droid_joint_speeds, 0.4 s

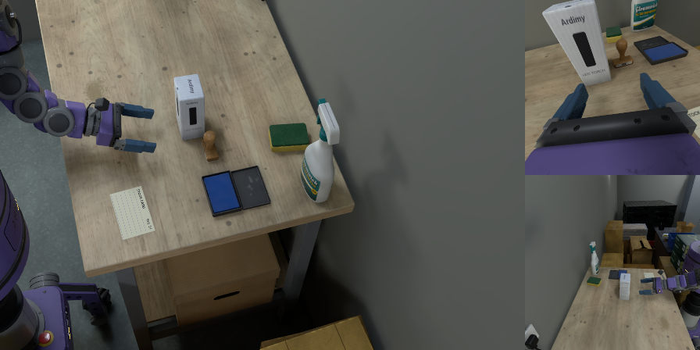R joints -48 25 -20 33 -103 21 33, 480 198 63, 93 -12 -34, -11 -99 4, 94. Torso joints 252. Base. Camera 430 -755 1347, 19 51 -84, 97 -25 6

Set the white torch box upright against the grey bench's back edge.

[0.11, 0.01, -0.11, -0.02, -0.13, 0.01, 0.04, 0.00, 0.001, 0.000, 0.000, 0.000]
